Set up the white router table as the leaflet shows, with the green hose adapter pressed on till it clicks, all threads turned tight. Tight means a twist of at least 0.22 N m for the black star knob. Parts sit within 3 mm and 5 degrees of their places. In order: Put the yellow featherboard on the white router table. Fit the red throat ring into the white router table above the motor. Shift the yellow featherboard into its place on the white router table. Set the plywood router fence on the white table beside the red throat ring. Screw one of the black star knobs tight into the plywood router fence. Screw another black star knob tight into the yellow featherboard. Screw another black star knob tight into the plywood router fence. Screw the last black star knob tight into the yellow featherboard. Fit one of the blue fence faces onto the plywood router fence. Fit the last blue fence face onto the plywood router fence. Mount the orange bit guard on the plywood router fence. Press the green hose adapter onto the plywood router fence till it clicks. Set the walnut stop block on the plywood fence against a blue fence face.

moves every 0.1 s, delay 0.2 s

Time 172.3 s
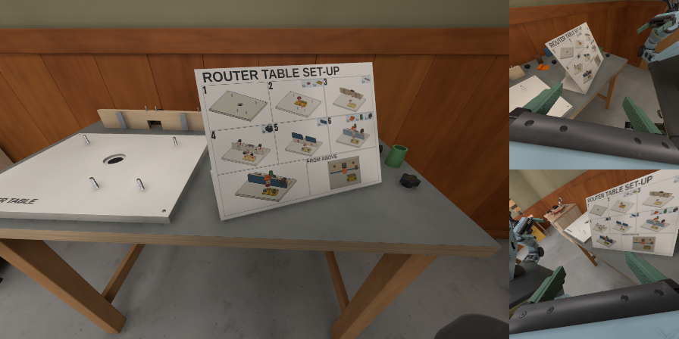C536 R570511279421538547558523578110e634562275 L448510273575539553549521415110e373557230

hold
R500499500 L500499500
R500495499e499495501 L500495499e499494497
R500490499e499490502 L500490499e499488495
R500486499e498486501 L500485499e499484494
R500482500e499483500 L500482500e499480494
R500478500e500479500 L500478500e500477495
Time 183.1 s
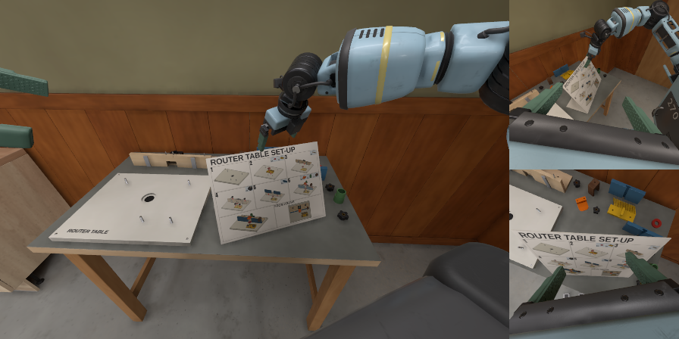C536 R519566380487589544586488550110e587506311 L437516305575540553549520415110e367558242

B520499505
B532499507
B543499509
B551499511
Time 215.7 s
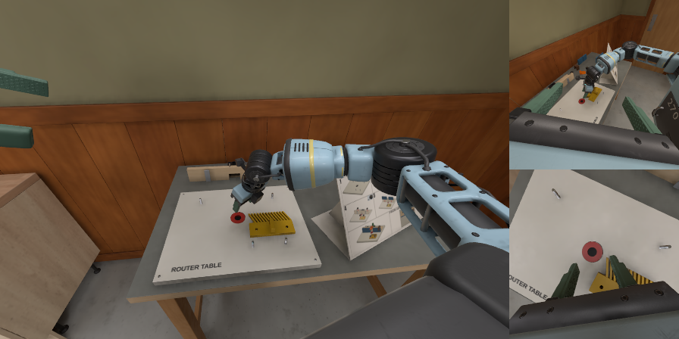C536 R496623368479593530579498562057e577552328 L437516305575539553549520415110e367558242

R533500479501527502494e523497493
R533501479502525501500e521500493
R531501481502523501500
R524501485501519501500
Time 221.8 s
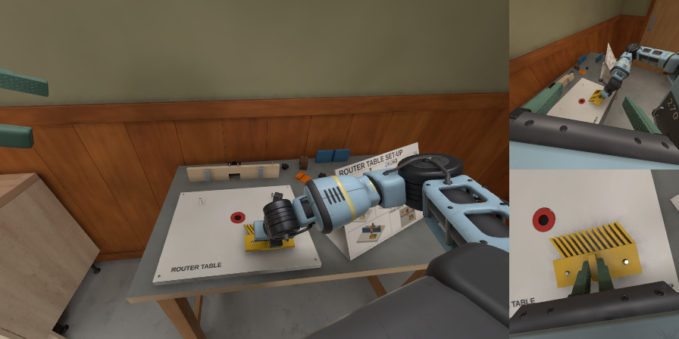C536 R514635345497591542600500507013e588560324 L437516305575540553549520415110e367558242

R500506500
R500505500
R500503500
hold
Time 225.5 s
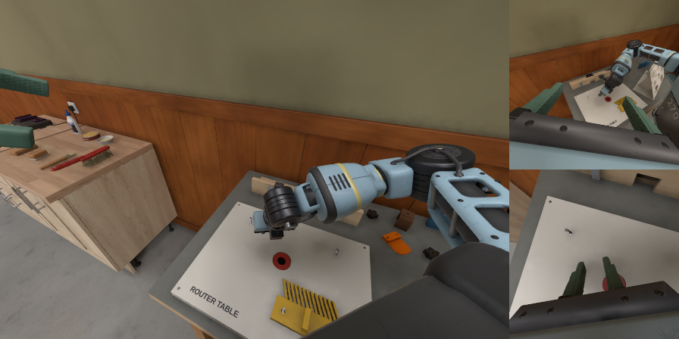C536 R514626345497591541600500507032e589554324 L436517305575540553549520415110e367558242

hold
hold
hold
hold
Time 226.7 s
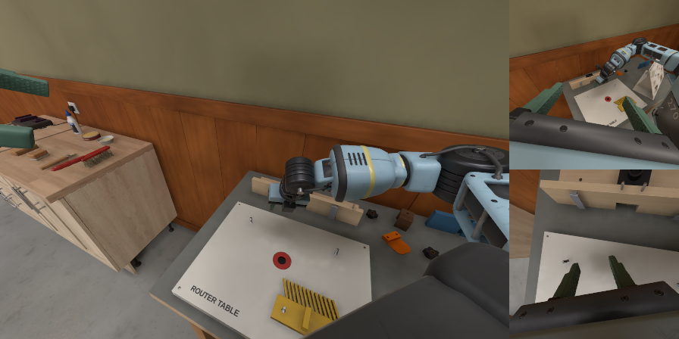C536 R528618367493592539599513488067e601552318 L436516305575540553549520415110e367558242

R532502550500514498500
R534504549499515495500
R532505545498514492500
R528507540497513491500
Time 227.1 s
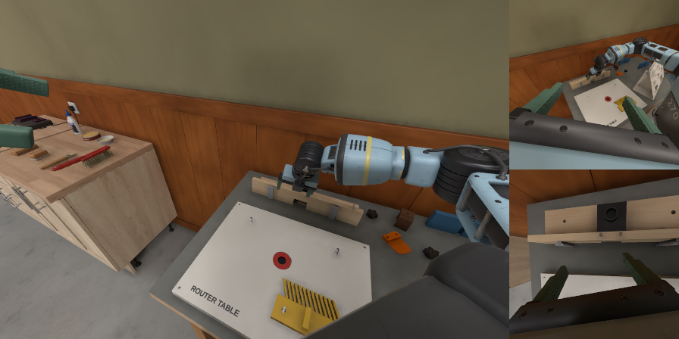C536 R543619388503592538594511468099e599552320 L437516305575540553549520415110e367558242

R518511526497509493500e475502511
R509514512499505496500
R503509504
R501503501
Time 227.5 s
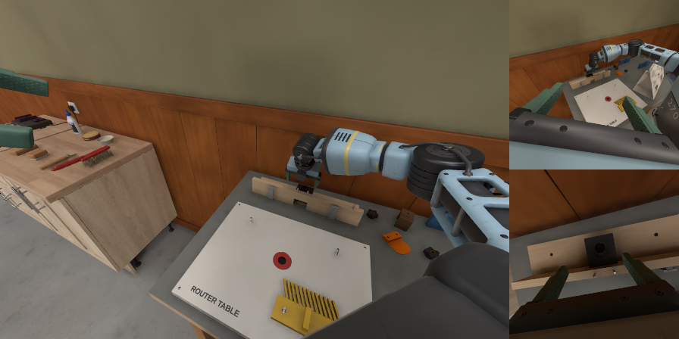C536 R552624400517593533589500454099e589554324 L437517305575540553549520415110e367558242

hold
hold
R504509499
R510518500500501500500
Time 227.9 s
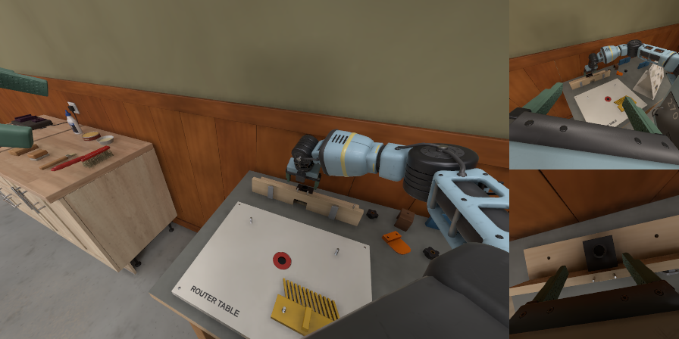C536 R553624400517593534589500454099e589554324 L437516305575540553549520415110e367558242

R511522502
R508522504500501500500
R505520505
R503518506
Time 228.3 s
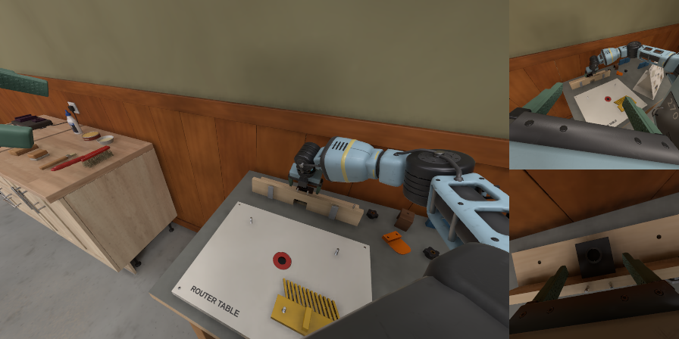C536 R557633401518593533588500453099e589558324 L437516305575540553549520415110e367558242

R502515506
R502513504
R502507502
hold
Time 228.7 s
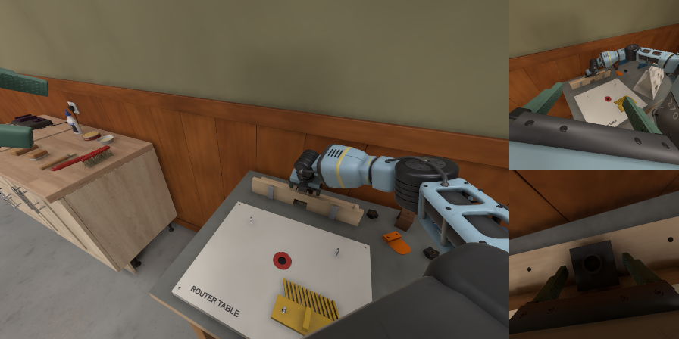C536 R558640403518593533588500453099e586562324 L437516305575540553549520415110e367558242

hold
R500500500500500500460
R500500500500500500460
R500500500500500500461
hold
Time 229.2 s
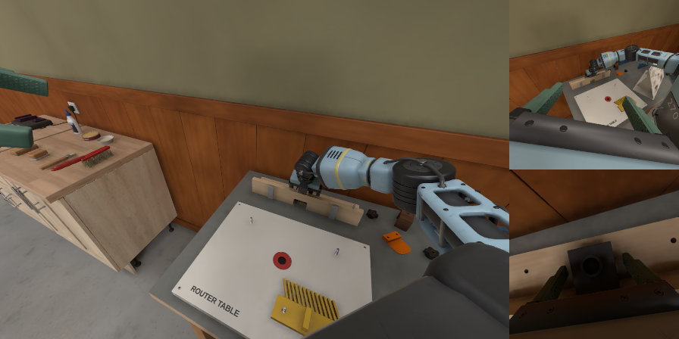C536 R558641403518593533588500453089e586562324 L437516305575540553549520415110e367558242

hold
hold
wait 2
R499486499
R498471495500500501500
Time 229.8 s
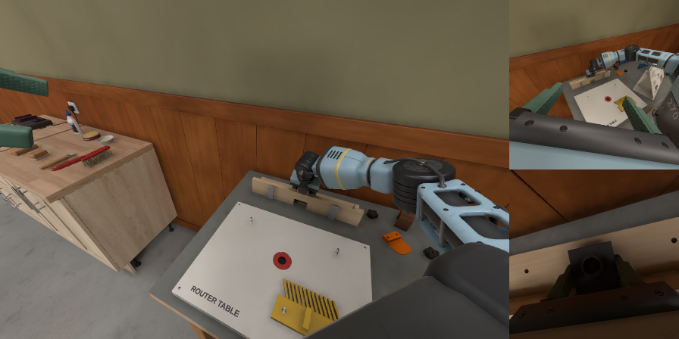C536 R558641403518593533588500453070e586562324 L437516305575540553549520415110e367558242

R492456486502499505500
R488450474503498508500
R485451467504497509500e536477484
R484457463503498509500e532481483
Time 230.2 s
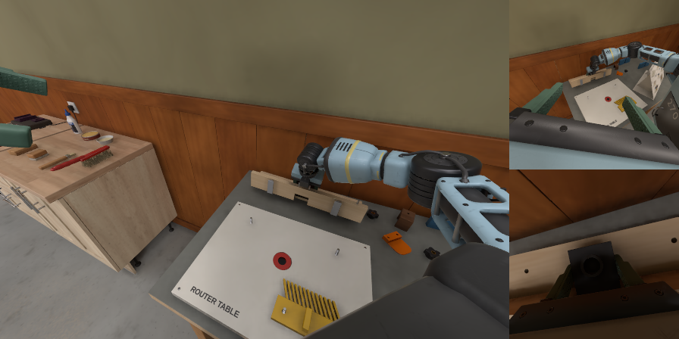C536 R555626397512593536589506454070e596555320 L437516305575540553549520415110e367558242

R482467457502498508500e527488484
R480476453500498506500e521492486
R479487448499498503500e514496490
R479495447498498501500e507498495
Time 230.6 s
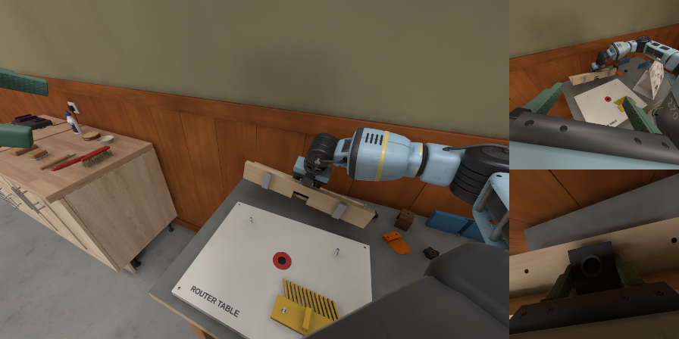C536 R547612379501592539589518457070e608549314 L437516305575540553549520415110e367558242

R481506447497499497500e499501501
R482512448497500493500e488502508
R484515453497501490500e480503513
R487518459497501490500e476506515
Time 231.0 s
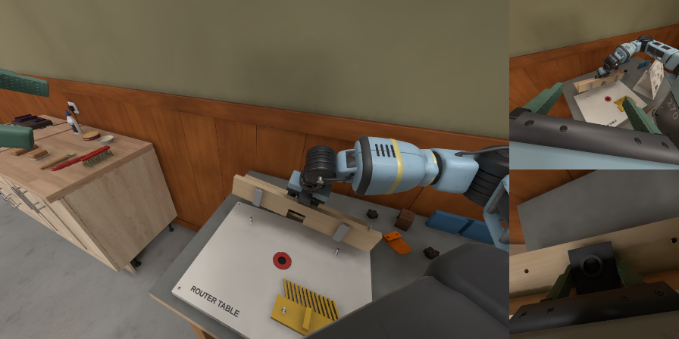C536 R539614357505593537589512457070e607550314 L437516305575540553549520415110e367558242

R491518474498500493500e482508511
R496515488e490507505
R499507496e497503501
R500501498e499500500
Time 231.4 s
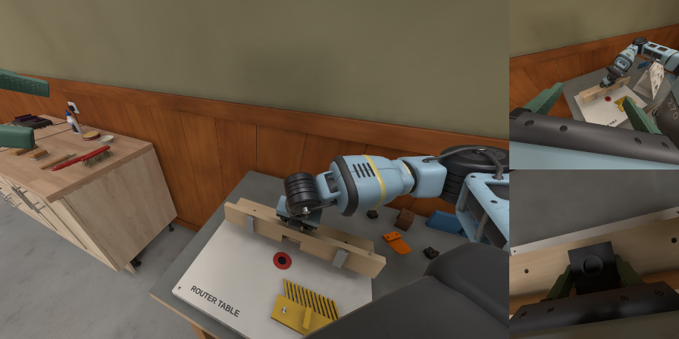C536 R535622346516593534590501456070e600553319 L437516305575540553549520415110e367558242

hold
hold
R493501503499501499500
R489504507
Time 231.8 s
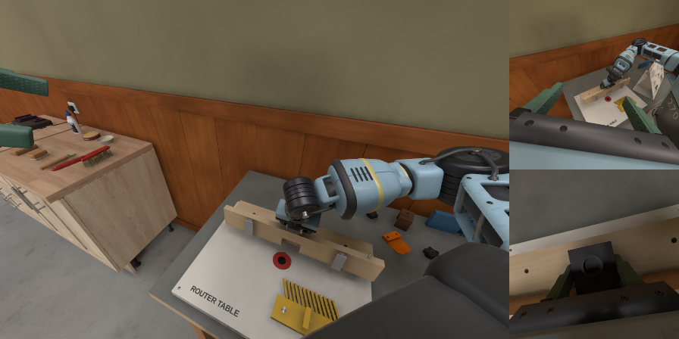C536 R535623345515593534590501456070e600553319 L437516305575540553549520415110e367558242

R491504506
R497503502
R500502499
R500501498
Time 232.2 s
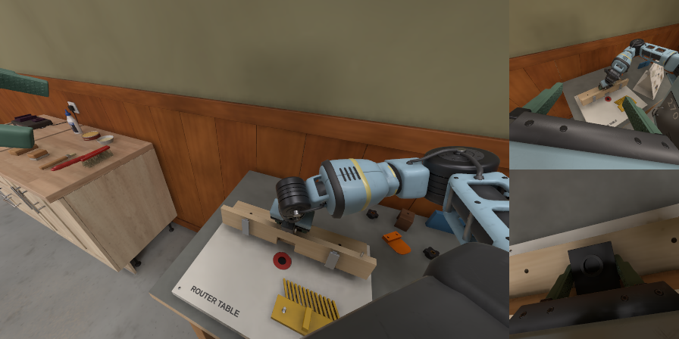C536 R532626348517593534589500455070e596554321 L437517305575540553549520415110e367558242

R499500499
hold
hold
hold
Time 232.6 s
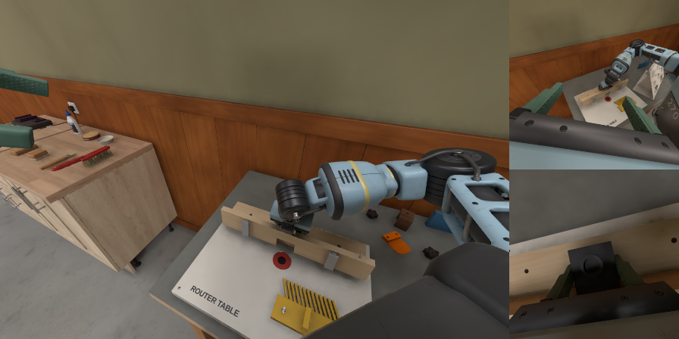C536 R532627348517593534589500455070e595555321 L437516305575540553549520415110e367558242

hold
hold
R500497499
R500497498
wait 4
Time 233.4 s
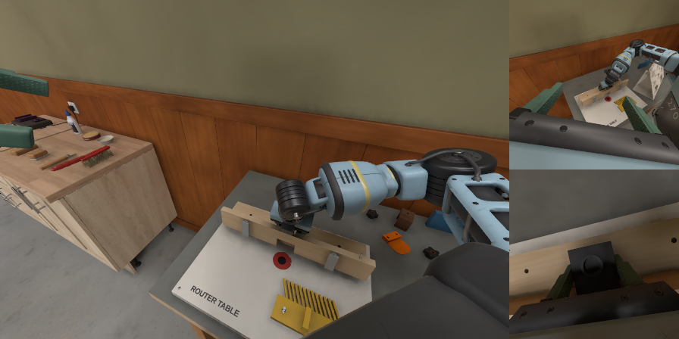C536 R532627347516593534590500455070e595555321 L436516305575540553549520415110e367558242

R499499499501500500500
R499500499
R499502499
R500503500
R500503499
R500503499
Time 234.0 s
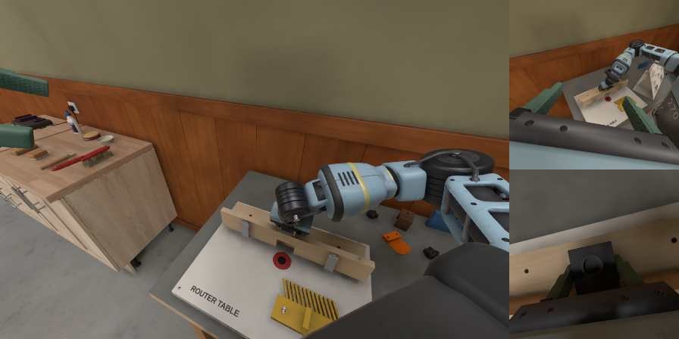C536 R531628347517592535590500456070e595556321 L436516305575540553549520415110e367558242

R499503499
R499503499
R500503500
R500503500
